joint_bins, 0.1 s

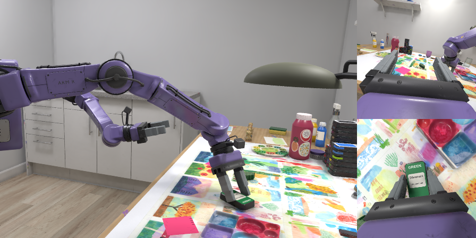R joints 106 9 -6 47 128 62 74, 667 -466 26, 9 -53 -84, -99 -16 0, 54. L joints 81 18 68 93 152 -68 -30, 606 -94 150, 80 -54 24, -56 -83 0, 94. Torso joints 681. Camera 126 -1065 395, 48 86 -19, 88 -48 5

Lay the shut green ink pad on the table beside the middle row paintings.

127 128 128 126 128 129 128 120 128 128 128 128 128 128 128 254 128
